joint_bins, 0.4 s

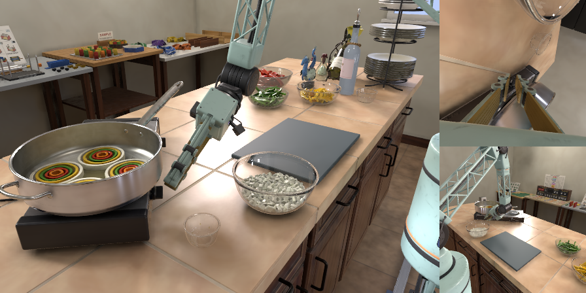R joints 74 48 121 -82 -54 75, 482 -620 63, 83 0 -56, 50 47 73, 18. Torso joints 193. Base. Camera 1004 -106 493, -73 -53 -43, -59 81 0

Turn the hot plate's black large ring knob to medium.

117 116 136 148 157 107 26 128 128 128 128
